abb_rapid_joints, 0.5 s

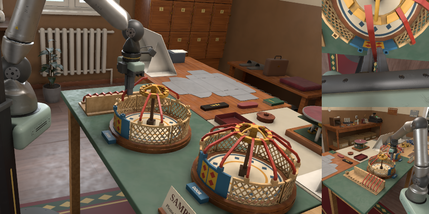R joints 62 12 -22 114 6 55 -47, 104 -421 177, 1 1 -100, -64 -77 -1, 6. Torso joints 483. Base. Camera -963 -712 596, 91 14 -39, 19 -98 10
MoveAbsJ [62.3,12.4,-21.6,114.2,6.0,54.8,-47.1], vmax, fine, tool0;
g_MoveTo 6.0;
Set_torso [483.2];
Set_base [0.0,0.0,0.0];

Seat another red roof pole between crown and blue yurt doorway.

MoveAbsJ [66.0,16.0,-21.9,115.5,7.6,49.9,-57.0], vmax, fine, tool0;
g_MoveTo 0.0;
